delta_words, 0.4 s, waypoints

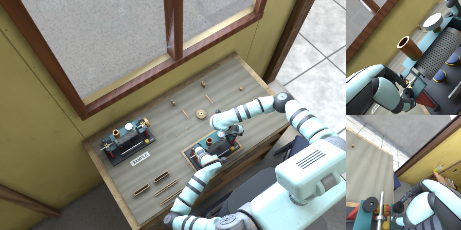R 279 1458 592, 0 100 0, 100 0 -3, 16, tips 13 19 105, 13 59 105, 6 37 62. L 97 1459 475, 0 100 0, 47 0 -88, 16, tips 12 -20 104, 13 -59 105, 5 -37 62. Base. Camera 1609, -2 90 44, 100 3 0

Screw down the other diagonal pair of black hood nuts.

R down 1 near 1 ccw 3 close 9t499507500i500492500m500499500 L right 1 near 1 ccw 3 close 6t500500500i499507500m500500500 B500500500
